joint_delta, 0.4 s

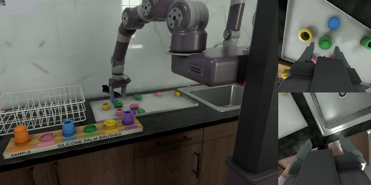R joints 12 7 54 112 -6 -1 6, 327 -245 200, 12 -3 -99, -21 -98 0, 94. L joints 14 74 14 60 -1 26 1, 557 317 68, 10 3 -99, 27 -96 0, 68. Torso joints 921. Base. Camera -492 554 451, 89 -32 -31, -34 -94 -2

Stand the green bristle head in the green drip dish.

L502500500501500499498500 B500500500
